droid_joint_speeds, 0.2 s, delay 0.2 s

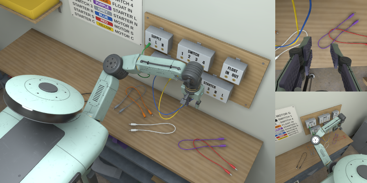R joints -13 118 71 91 -107 -104 -82, 635 -310 296, 21 -3 -98, -4 -100 2, 34. Torso joints 620. Base. Camera -202 -593 1410, 52 37 -77, 56 -83 -1

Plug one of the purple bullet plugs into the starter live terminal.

[0.44, -0.23, 0.27, 0.00, 0.13, 0.19, 0.39, 0.64, -0.001, 0.000, 0.000, 0.00]
